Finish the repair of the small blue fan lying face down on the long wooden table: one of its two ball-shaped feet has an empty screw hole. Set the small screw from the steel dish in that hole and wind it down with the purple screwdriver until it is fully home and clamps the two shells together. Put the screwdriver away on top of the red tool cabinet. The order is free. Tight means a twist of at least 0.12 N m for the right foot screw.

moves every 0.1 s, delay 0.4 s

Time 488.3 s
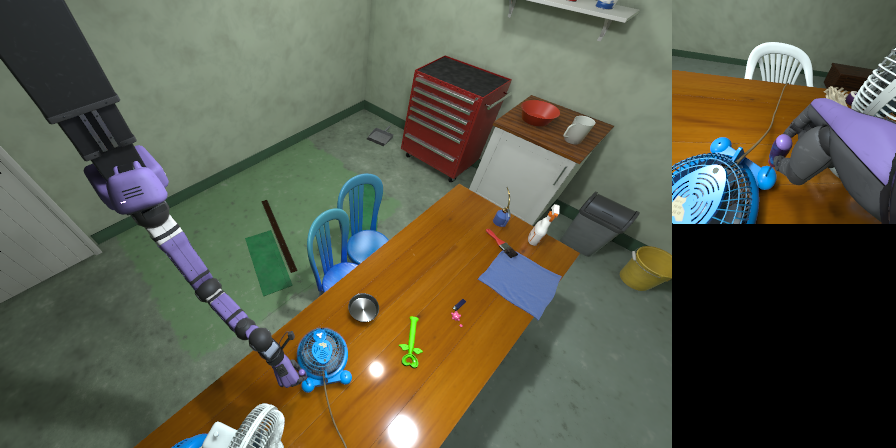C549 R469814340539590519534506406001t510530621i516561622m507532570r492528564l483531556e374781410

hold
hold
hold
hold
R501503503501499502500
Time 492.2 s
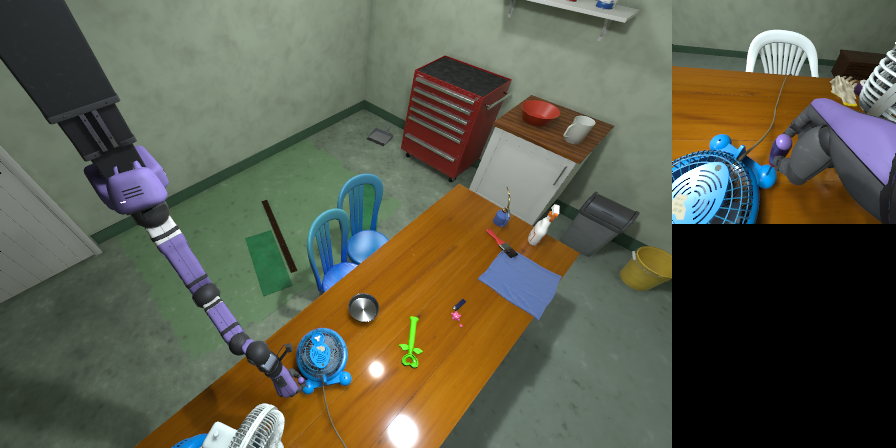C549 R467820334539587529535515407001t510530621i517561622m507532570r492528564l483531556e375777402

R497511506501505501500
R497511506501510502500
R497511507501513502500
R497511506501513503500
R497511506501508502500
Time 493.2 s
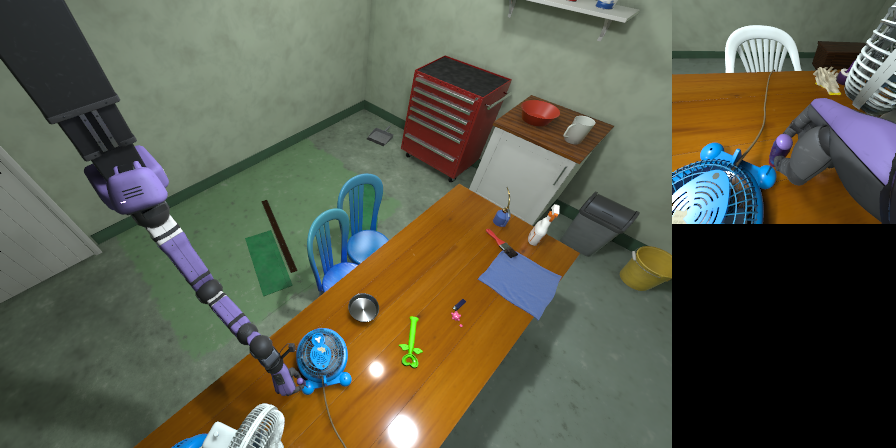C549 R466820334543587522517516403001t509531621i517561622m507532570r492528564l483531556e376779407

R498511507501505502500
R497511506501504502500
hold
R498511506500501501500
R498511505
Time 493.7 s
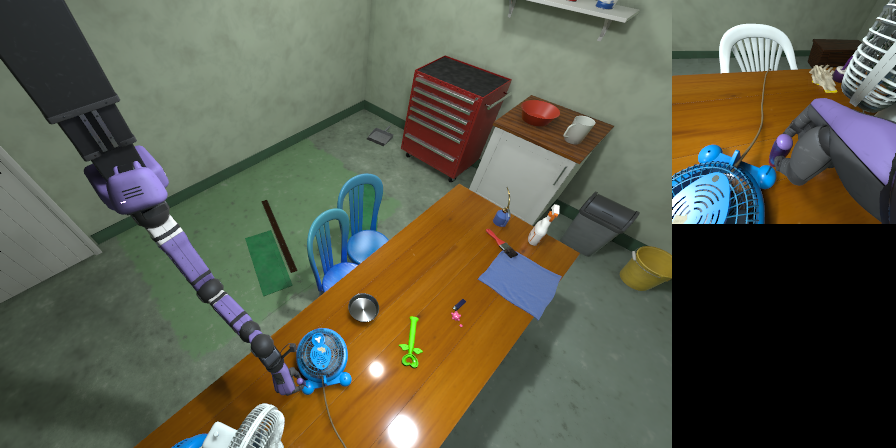C549 R466820334544588520512517402001t509531621i517561622m507532570r492528564l483531556e376779408

hold
hold
R498511505501503501500
R497511505501505502500
R498511506501505502500
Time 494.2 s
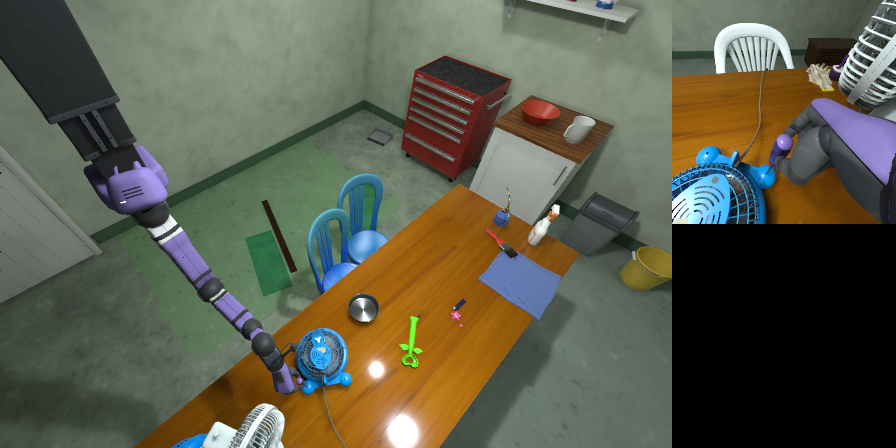C549 R466820335544588519510517402001t509531620i517561622m507532570r492528564l483531556e377779409

R498511506500504502500t512538480
hold
hold
hold
R498511504501501501500t512536482i506464482
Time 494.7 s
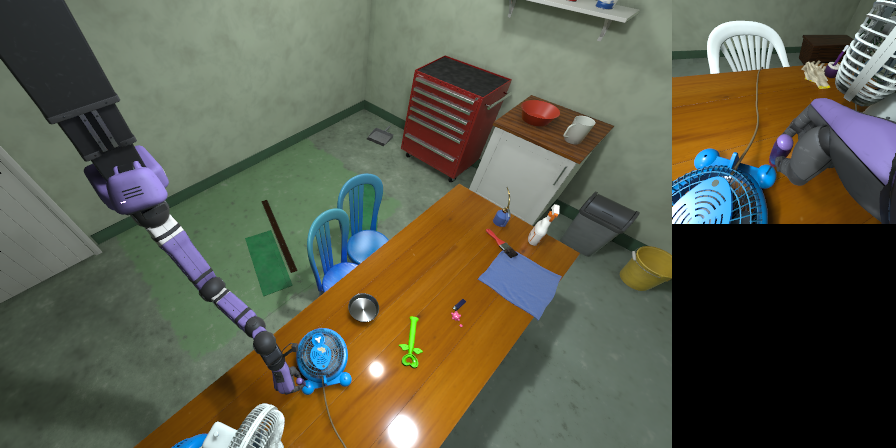C549 R466820335544588517504517402001t508531620i517561622m507532570r492528564l483531556e378779410

R498511504501503501500t512534484i506466484
R498511503500504501500i505467485
R499511504500504501500t511533485
R498511504t511532485i505468486
Rt511532486i505469486
hold
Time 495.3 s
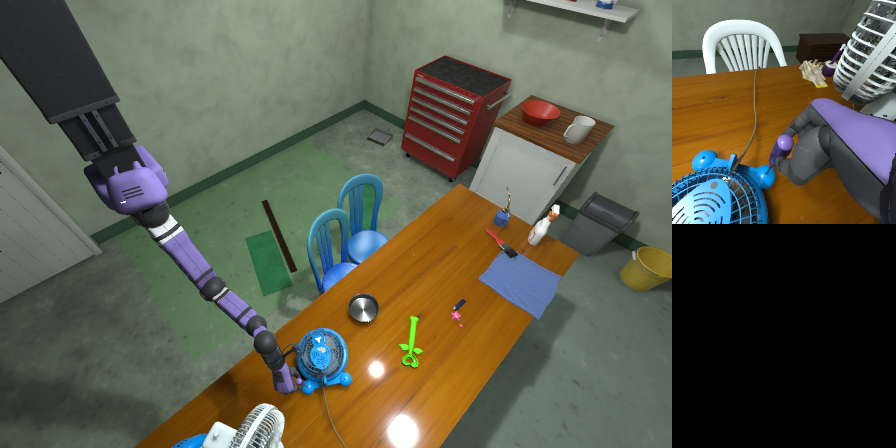C549 R466820334544588517501518402001t507531620i517561622m507532570r492528564l483531556e379779410

R498511505500501501500i504469487
hold
hold
Rt512535483i505464483
R498511505500500501500t513541478i507459478
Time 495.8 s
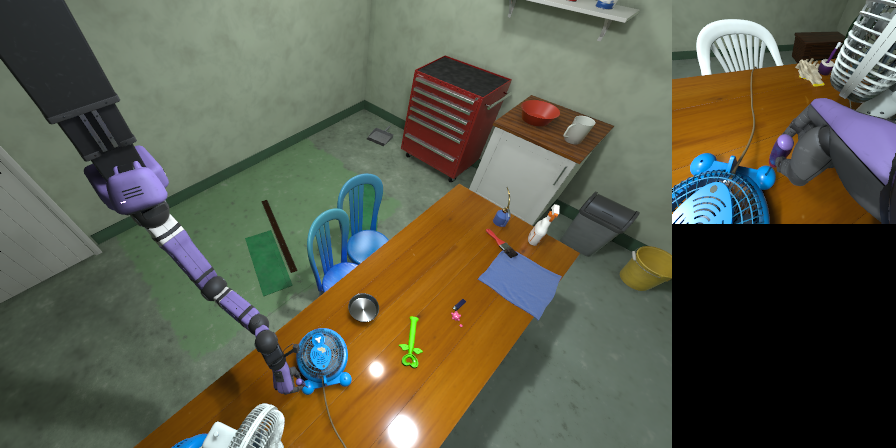C549 R466820334545588515498518402001t507531620i517561622m507532570r492528564l483531556e380778410

R498511506t513542477i507458476
R498511506500501501500
R498511507501505502500
R498511507501508502500
R498511507500506502500
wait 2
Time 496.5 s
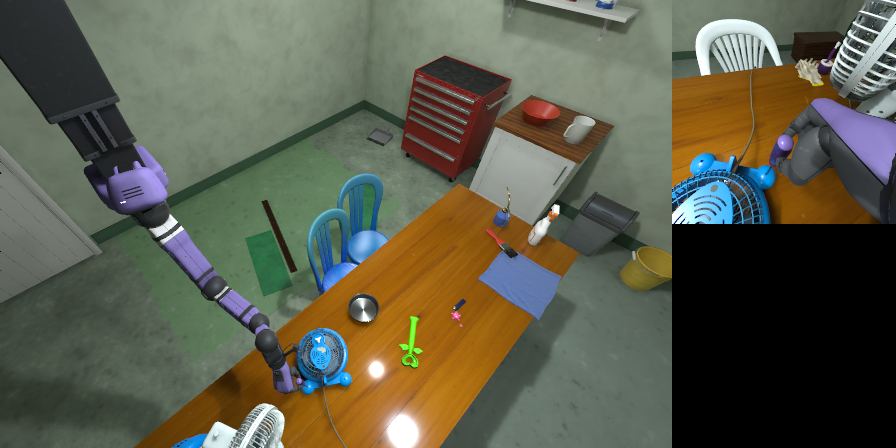C549 R466820334545588515497518402001t506531620i517560622m507532570r492528564l483531556e380778410

R498512505500501501500
R499511505500500501500t516541478i507460478
R500510503500493500500t515539480i506463480
R500509502499486499500t515537482i506464482
R499508501499484499500t514536483i505465483
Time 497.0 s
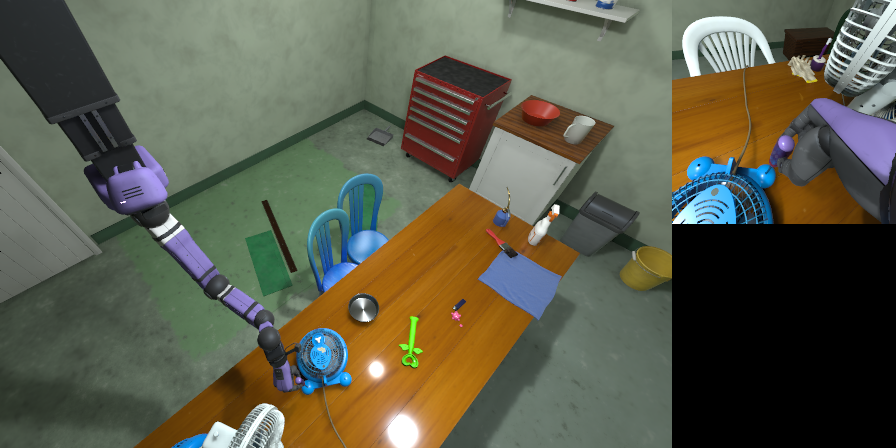C549 R466820335545589512490518402000t505531620i517560622m507532570r492528564l483531556e383777411

R500507502499485499500t513536483i505466484
R500507502499490499500t511535483i505466484
hold
hold
Rt510534484i505467485
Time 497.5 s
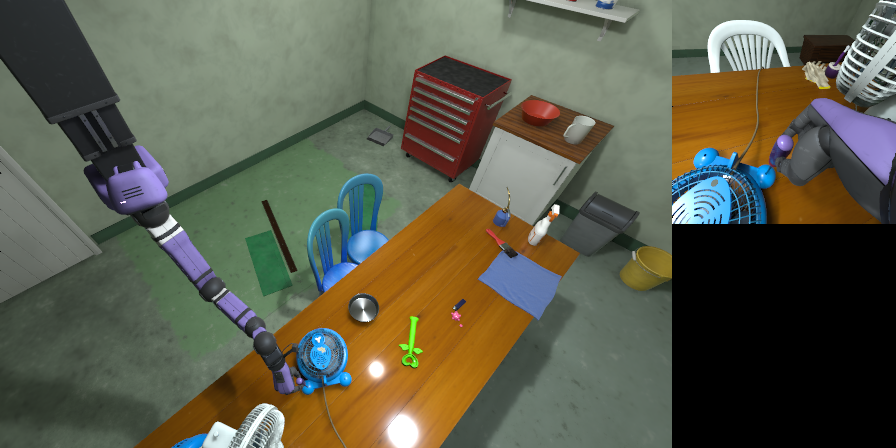C549 R466820334543588519508517402001t507530620i517560622m507532570r492528564l483531556e379779409

R499507503500498500500t509532486i505469486
R500506502500493500500t508529488i504472489
R501505500500487499500t508527490i504475490
R501505500499484498500t507526490i504477491
R501505501499483498500t505525491i504477492
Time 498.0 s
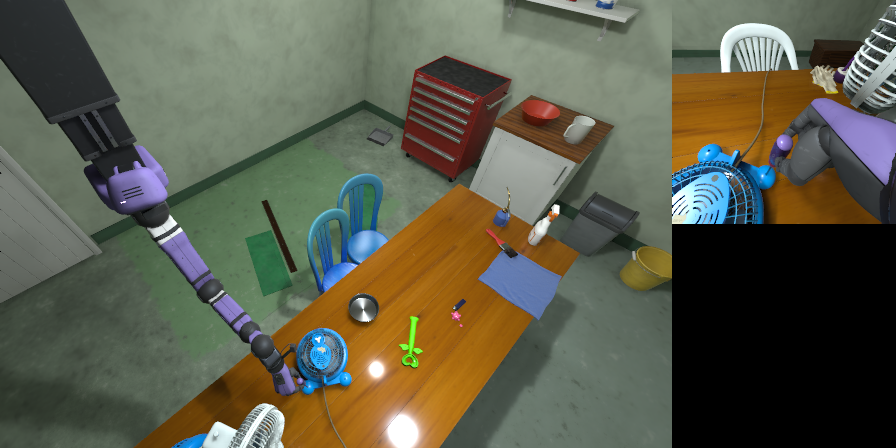C549 R467820334543588521514516402001t508530620i517561622m507532570r492528564l483531556e377779408

R501506503500484498500t504524492i504478493
R500506502500486499500t503523492i504479493
R499505503500491499500t501522492i501479493
Ri498483494
hold
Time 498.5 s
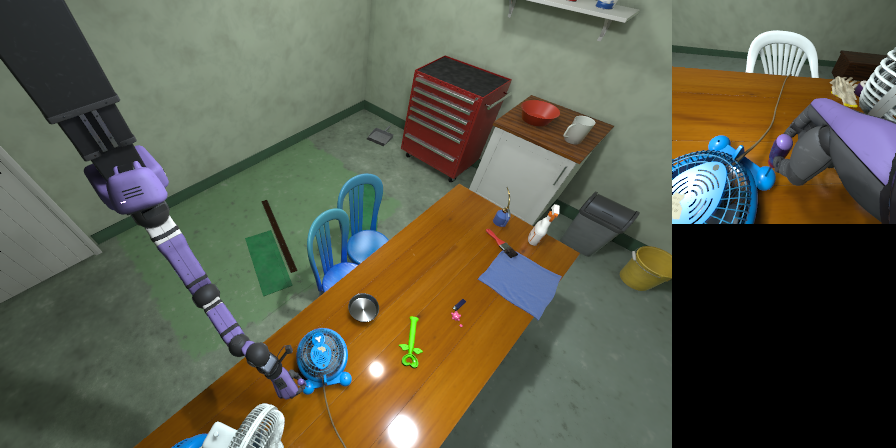C549 R468820334539587530538514409002t510529621i517561622m507532570r492528564l483531556e375777401

Ri502483494
Rt505522493
hold
hold
R501503503500500501500
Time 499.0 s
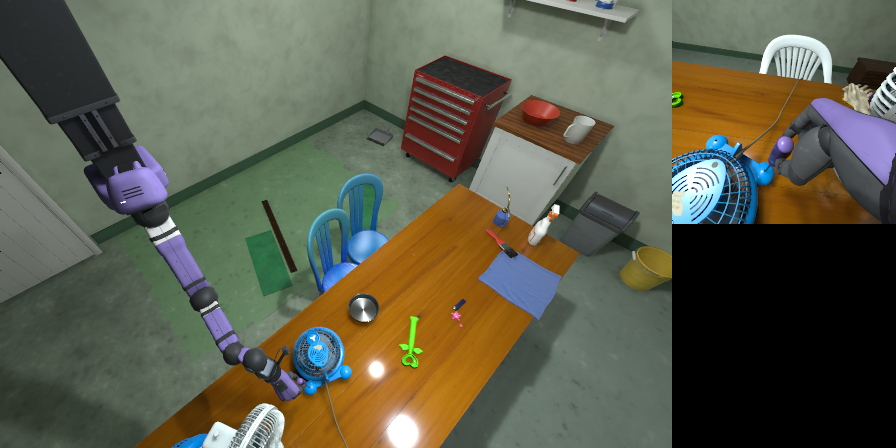C549 R468820334537587533547513413002t506529621i517559622m507532570r492528564l483531556e375775397

R504500505498499502500
R508496508496499504500
R510493512494499505500
R511491514493499506500
R510491514493498506500
R509492511494498505500
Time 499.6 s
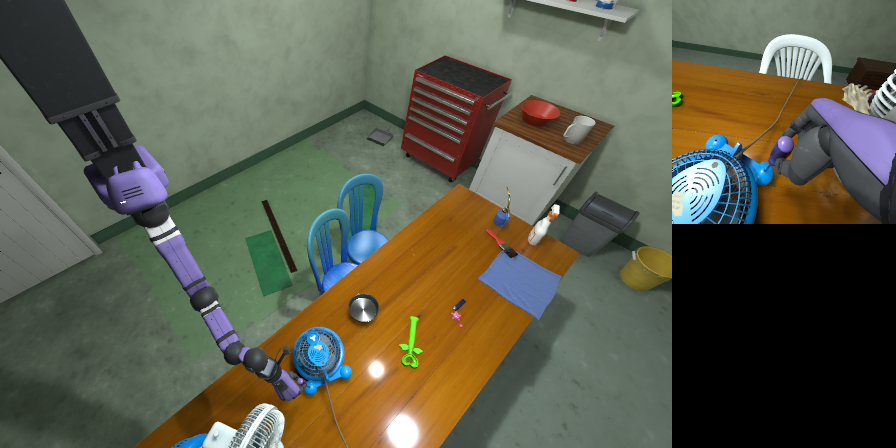C549 R468820334536587533547513413002t506529621i517560622m507532570r492528564l483531556e376774397

R506493507
R503495504498500502500
R501496500
R501498500
hold
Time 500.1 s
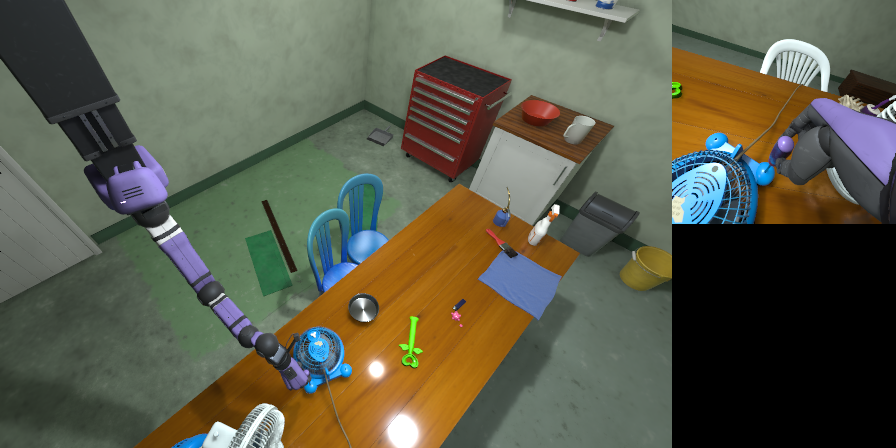C549 R473816340526594524549509413002t506530621i517560622m507532570r492528564l483531556e380776403

hold
hold
Rt505517495i502485496
Rt505514496i502488497
Rt505512497i501490497
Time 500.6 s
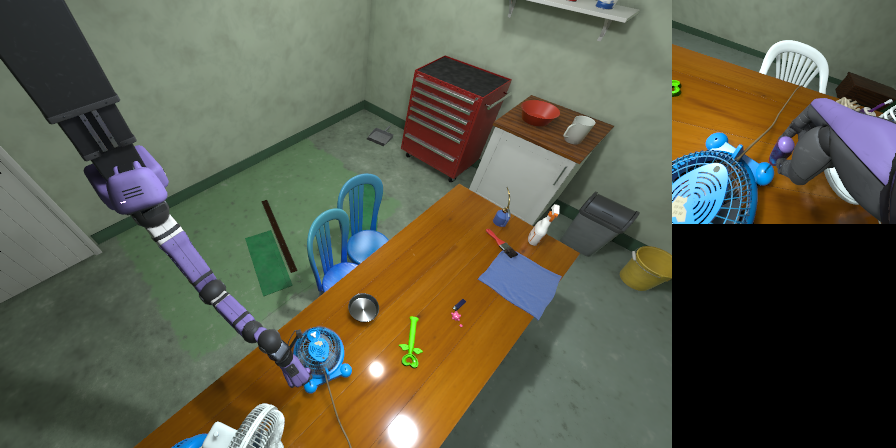C549 R474814341524594522548508413001t505530621i517560622m507532570r492528564l483531556e381776404

Rt506511497i500492498
Ri499494498
Rt506510498
Ri500495499
hold
Rt503508498i501496499
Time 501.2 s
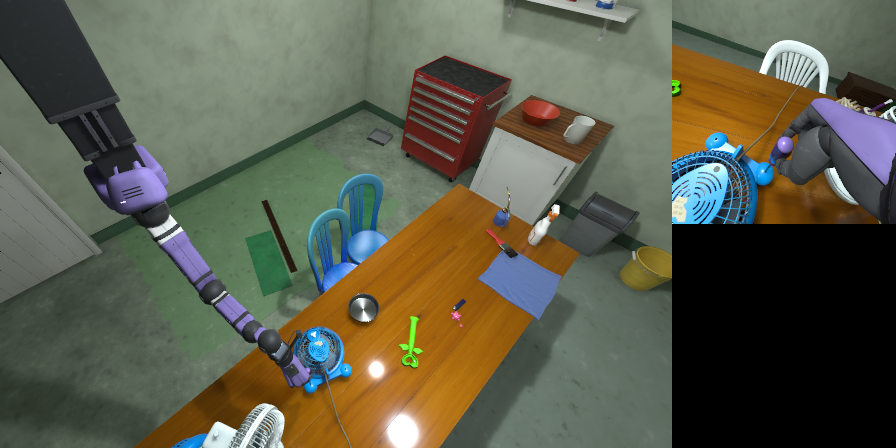C549 R474814341524594522548508413002t506529621i517560622m507532570r492528564l483531556e381776404

R500500501t500503500i500498500r500500499
R500501502t499499500i500501500r500500499l500500499
R500502502t499499500r499500500l499500500
R500502501r499500500l500500501
R500502500r500500501l500500501
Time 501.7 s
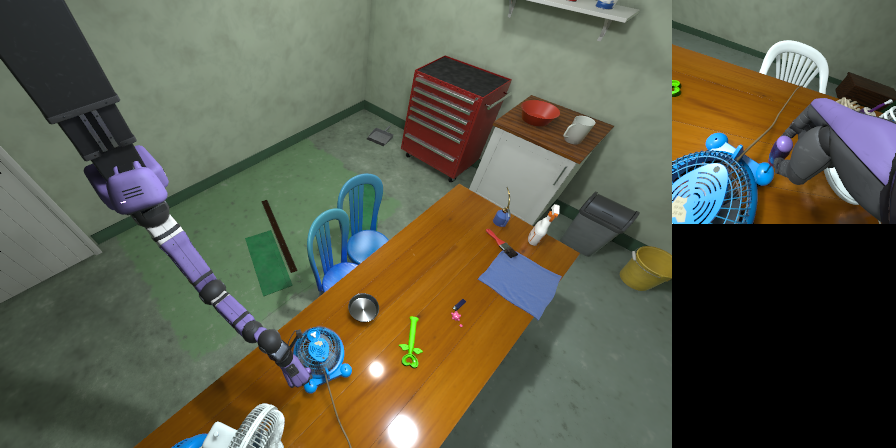C549 R474814341524594522548508413004t508528622i516561622m507532570r492528564l483531556e381776404

R500502500r501500500l501500500
R500502500
Rt500500499r500500499
hold
Ri499500500
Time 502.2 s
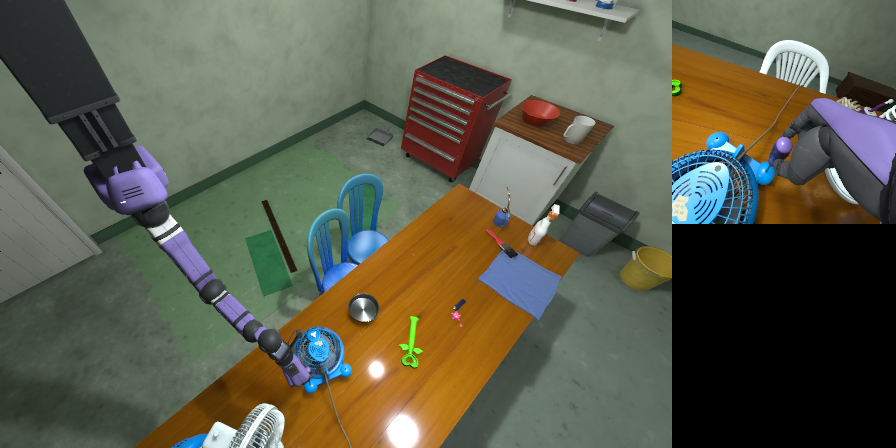C549 R474815341524594522548508413006t507526622i516562622m507532570r491528565l482531556e381776405

hold
Rt508502500m500504517r499503513l499501515
Rt508508499i501495499m500503515r499503512l499501514
Rt507513497i502487497m500502508r500501505l500501508
Rt503520494i504479494m500499496r500499496l501500498
R501499499t503532486i506466485m500498496r500499496
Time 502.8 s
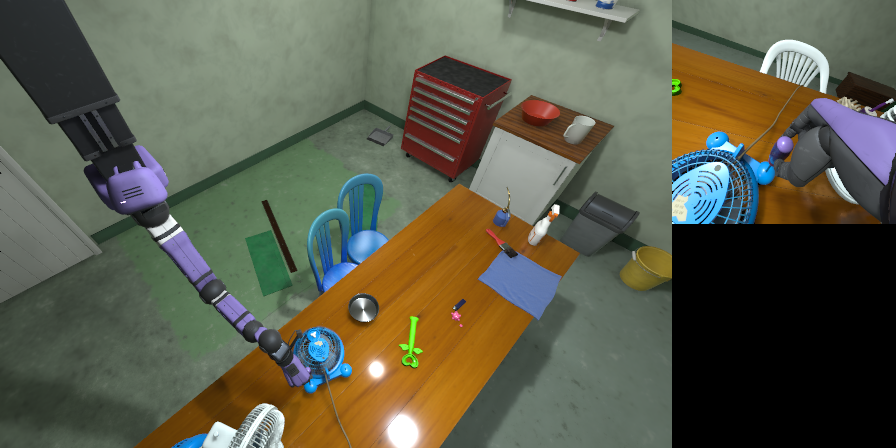C549 R474815341524594522548508413006t508526621i516562622m507532570r492528565l483531556e381776405

R501498499t504537482i506464482m500499496r500499496l501500496
Rt504532486i504470486m500499496r500499496l501500496
R500500500t505526490i503475490m500499496r500499496
R500502500t506521493i503480493m500499496r500499496l501500496
R500503500t505517495i502483495m500499496r500499496l501500497
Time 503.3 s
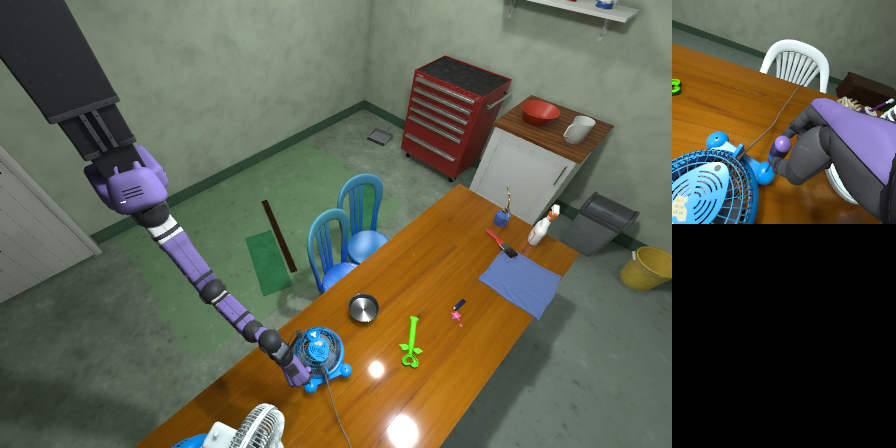C549 R474815341524594522548508413003t512528621i518559622m507534579r492530573l483531564e381776405

Rt504514496i500486496m500499496r500500496l501500497
Rt503512497i498488496m500500497r500500496
R500501500t503510498i500491498m500500497
Rt503509498i500493499
Rr500501498
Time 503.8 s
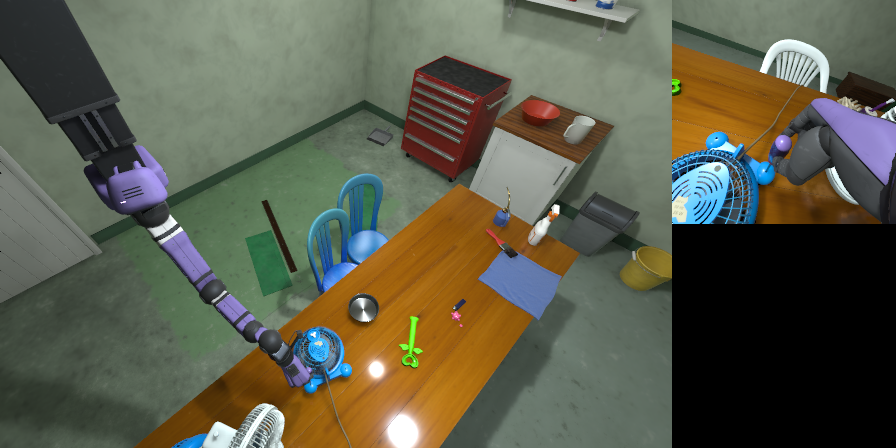C549 R474816341524594522548508413003t511528621i518560622m507532573r492528567l483531558e381776405

hold
Rt503512497i501491498
Rt503514496i502490497
Rt503519494i502485495m500500501l500500501
R500500500t505530488i505472489m500501502r499501499l500500502
R500499500t507537482i507463482
R500498501i508463481m500501500r499500499l501500501
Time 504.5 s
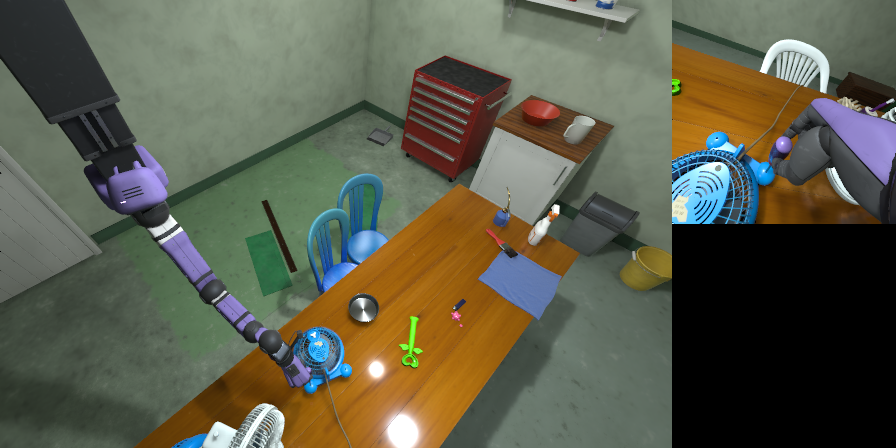C549 R474816341524594522549508413004t511527622i516560622m507532570r492529564l483531557e381776405

R500498501t509539481i508462480m500500499
R500498501t510538481i507462480l501500500
Rr500500498
hold
hold
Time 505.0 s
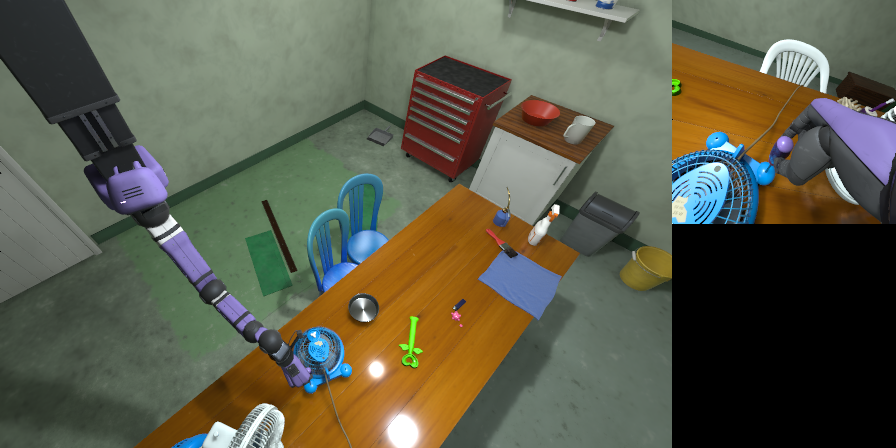C549 R474815341524594523548508413002t509529621i517560622m507533571r492529565l483531557e381776405

hold
hold
R500496500t511537482i506464482m500500499
R500492500t511535483i506466483
R500489500t511534484i505467484
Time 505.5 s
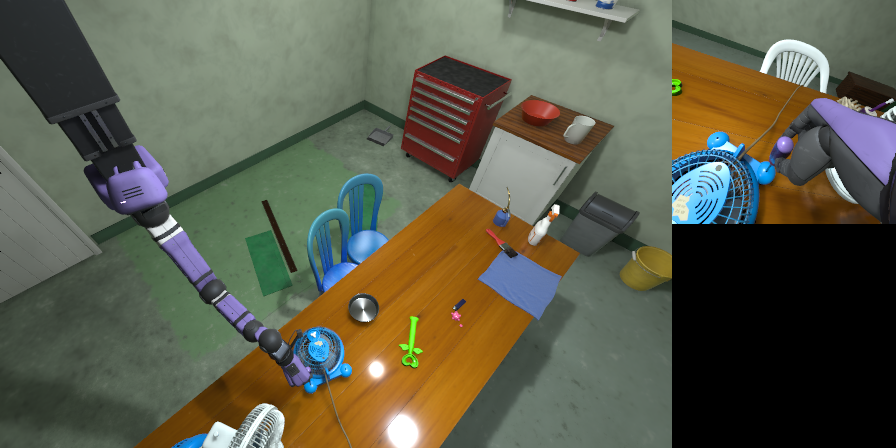C549 R474815342524594523548509413002t508529621i517559622m507533571r492529564l483531557e381776405

R500487499t511533485i505468485
R502487495t511532486i505469486
R504489492
R504493494t510531487i504470487
hold
hold
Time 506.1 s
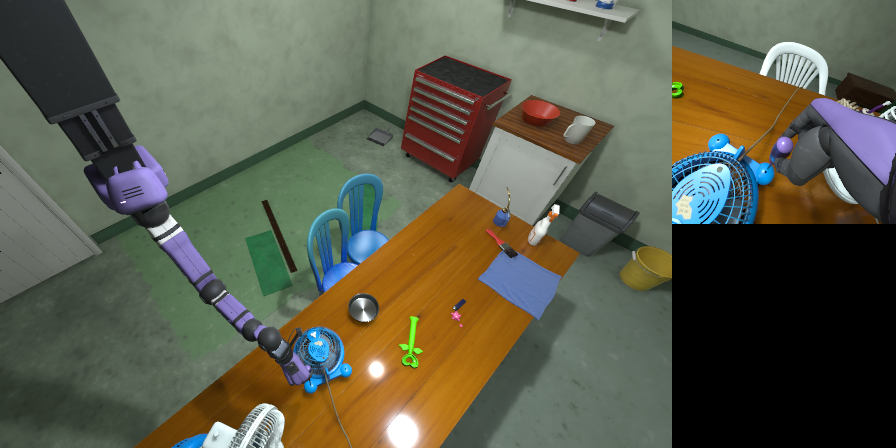C549 R474811342524594522549508413002t508529621i517559622m507533570r492529564l483531557e381776404

Ri504470487
hold
hold
R500499500
R500494500e499495500
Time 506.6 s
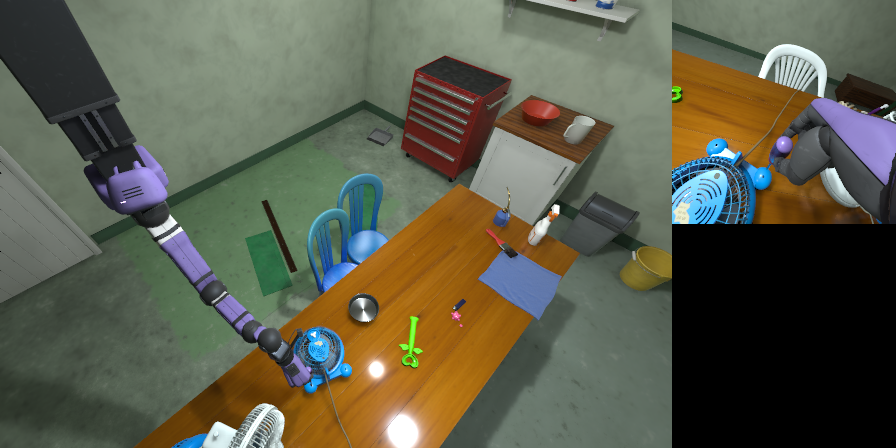C549 R475808339524594523548508413002t509529621i518560622m507533570r492529564l483531557e383774402

R500488500e499488500
R500481500e499481500
R500477500e500478499
R500472500e500477498
R500475500e500478499
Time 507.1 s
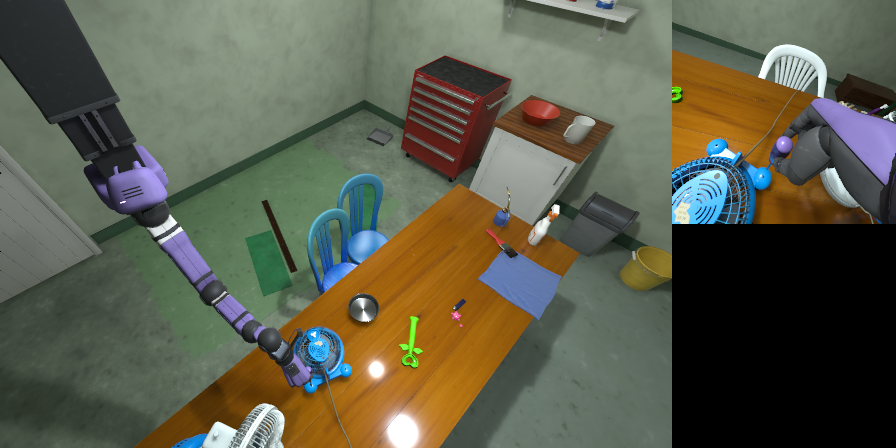C549 R475807340524594523549508413002t509529621i517560622m507533570r492529564l483531557e383773402

R500478500e500478499
R500480500t510531487i504471488e500479500
R500478500e500479499
R500478500e500479499
R500480500e500479500
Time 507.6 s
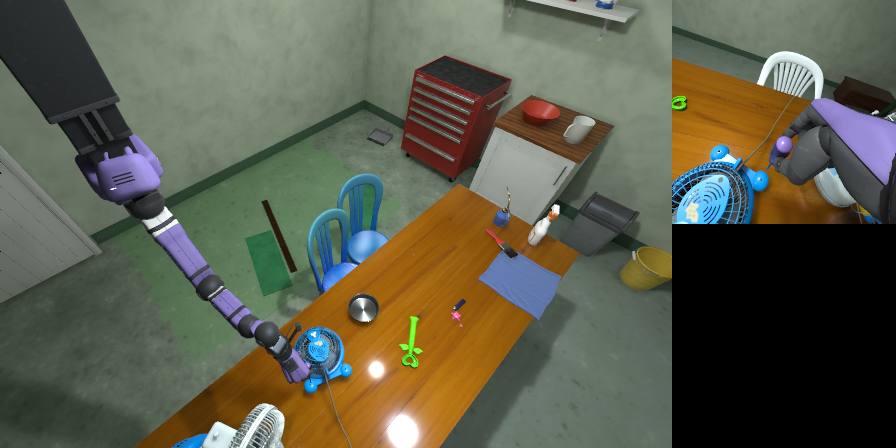C549 R475795339524594522548508413002t509529621i517560622m507533570r492529564l483531557e383762402

R500480500e500479500
R500480500e499479500
R500479500e500479500
R500479500e500479499
R500479500e500479500
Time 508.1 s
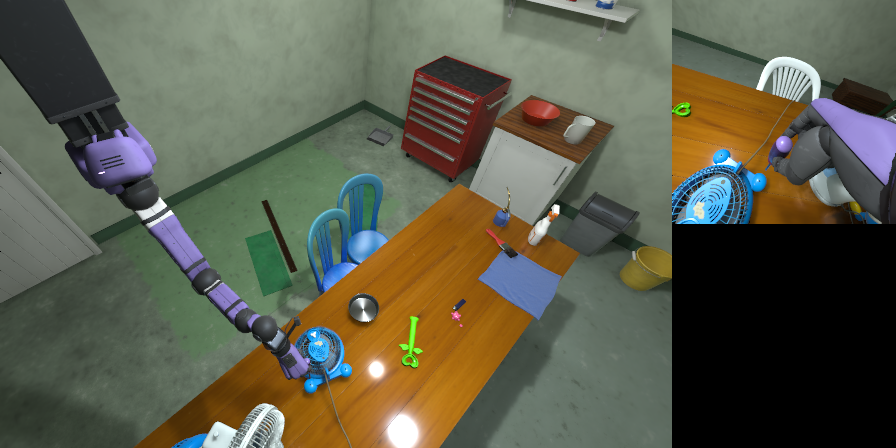C549 R475783339524594522548508413003t511528622i517560622m507533570r492529564l483531557e383751402

R500479500e500479500
R500481500e500479500
R500485500e499480501
R500490500e499485501
hold
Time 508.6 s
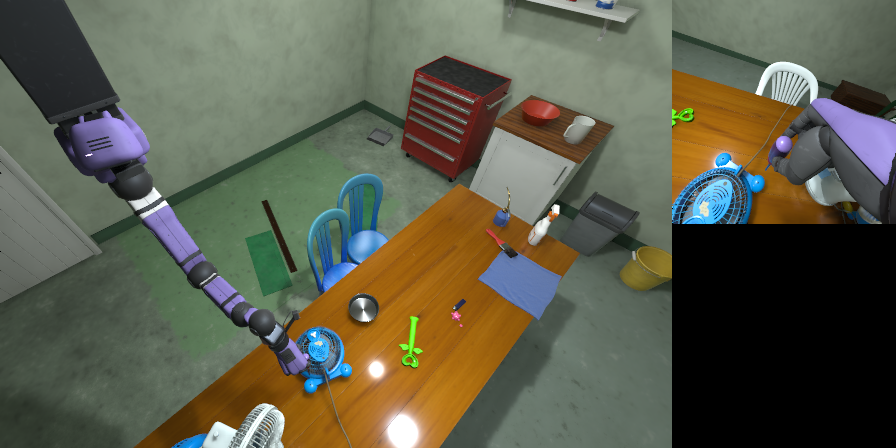C549 R475772340524594522548508413003t511528622i517560622m507533570r492529564l483531557e383740402

hold
hold
hold
hold
R497500504497496501500
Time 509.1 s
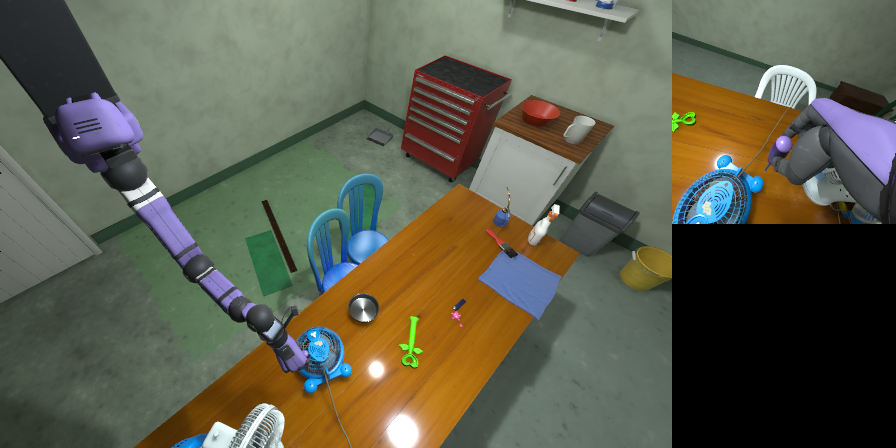C549 R475766340524594523549508413003t511528622i517560622m507533570r492529564l483531557e383731402

R493501508493490502500
R488504514489485504500t506531486
R485504516486481505500
R482506520484478506500
R481506520483476506500
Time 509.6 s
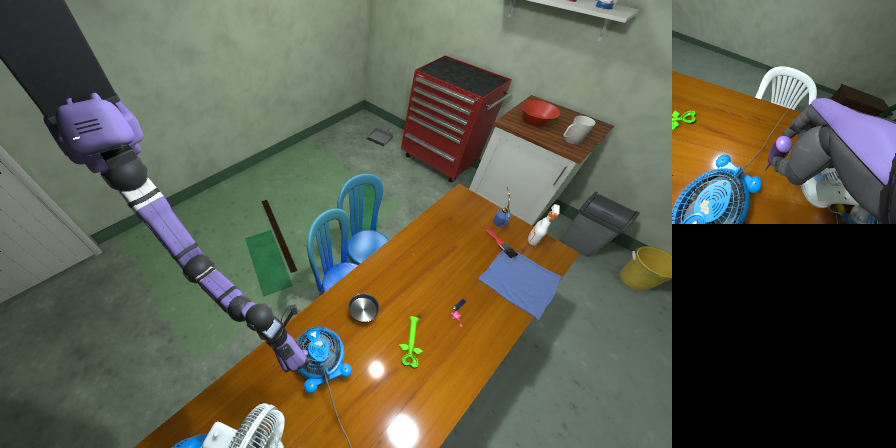C549 R474766341522595521552506415003t511528622i517560622m507533570r492529564l483531557e382732403

R481506521483476507500
R481506520482476507500
R481507521482476506500
R480507521483476506500
R480507521483476507500
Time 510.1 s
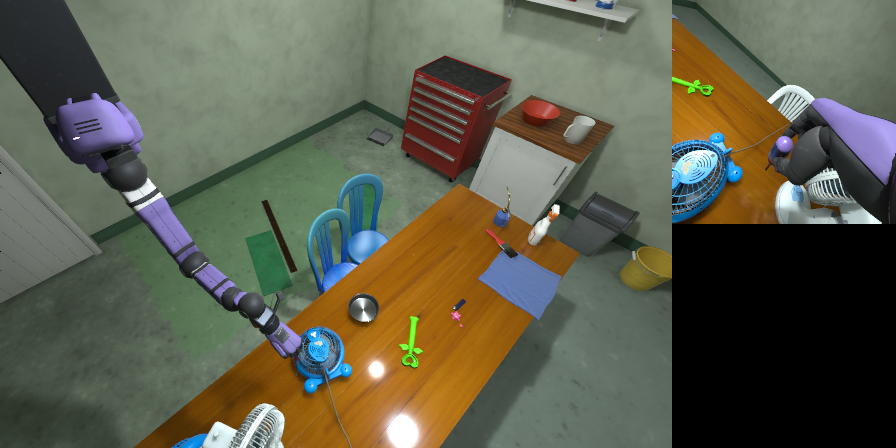C549 R465769349508600499580493440002t510529621i517560622m507533570r492529564l483531557e374739412

R481507521483476506500
R482506519485478506500
R484505515487482505500
R488504513489485504500
R489504511492488503500
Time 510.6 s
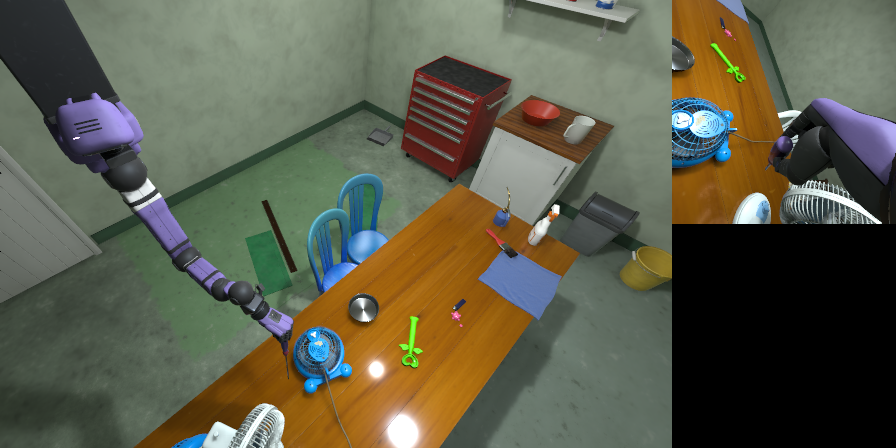C549 R455772359503595469598492483002t510529621i517560622m507533570r492529564l483531557e362745422

R494502506495493502500
hold
hold
hold
hold
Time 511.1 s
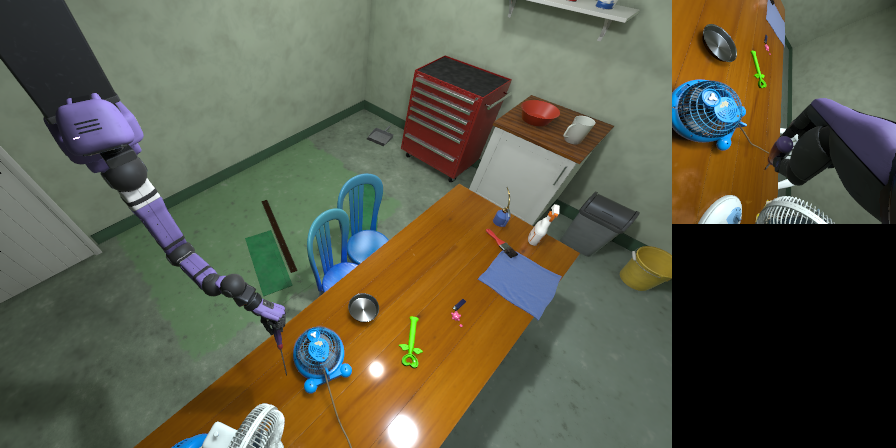C549 R448774366507587451599499513002t510529621i517560622m507533570r492529564l483531557e353748430

B500502501
B500505503
B500509505
B500513508
B501517510
B501520512
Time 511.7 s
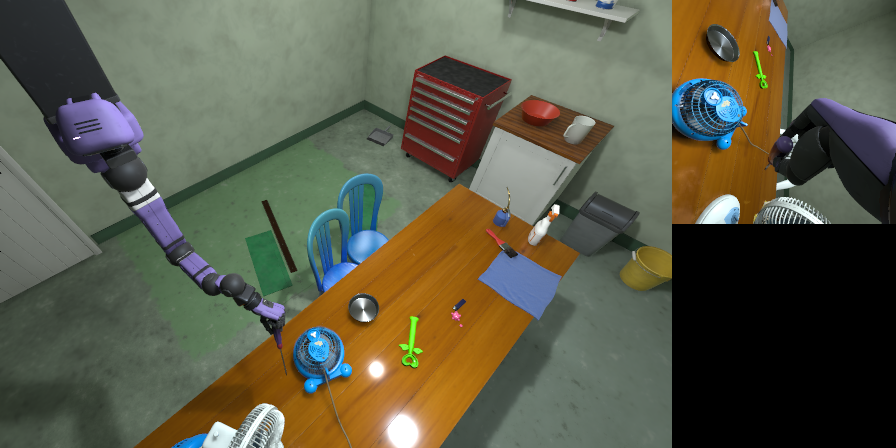C549 R448775367507587450599500514002t510529621i517560622m507533570r492529564l483531557e353748431

B500524514
B501528516
B502532518
B502535520
B503539522
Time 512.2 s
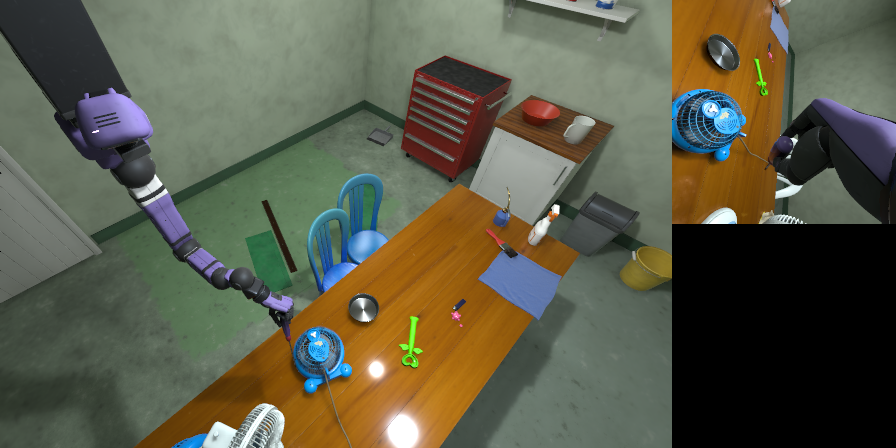C549 R456774374509587451599500517002t510529621i517560622m507533570r492529564l483531557e358748436

B504542524
B505546525
B506549527
B508552529
B510555530
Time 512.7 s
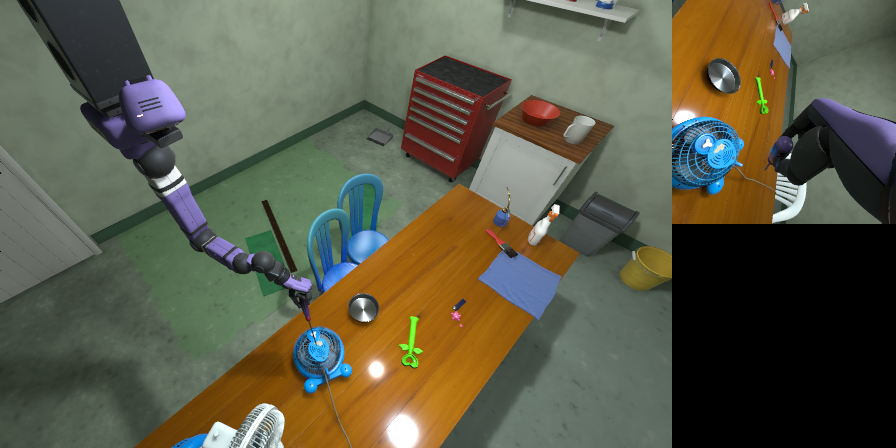C549 R473775394512587451597500524002t510529621i517560622m507533570r492529564l483531557e372748448

B511558532
Rt508531486i504472488 B512561533
B515563534
B518565535
B520566536
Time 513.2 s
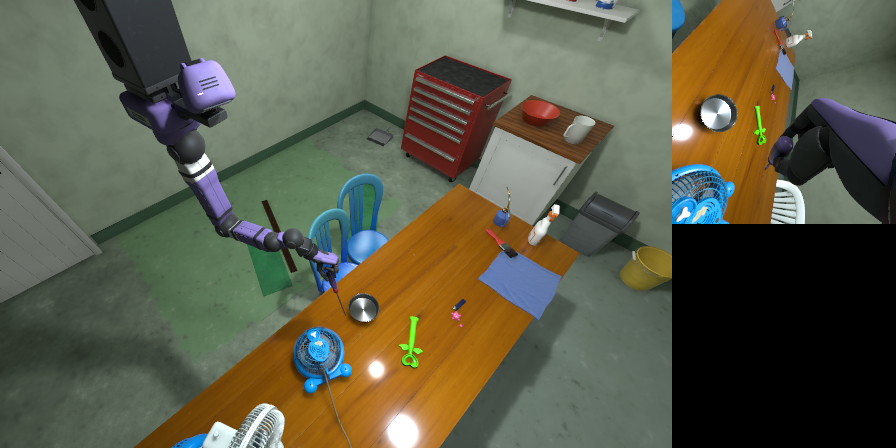C549 R499774423517587453594500534002t510529621i517560622m507533570r492529564l483531557e392748467

B522568537
B524569538
B526570539
B529570539
B532570539
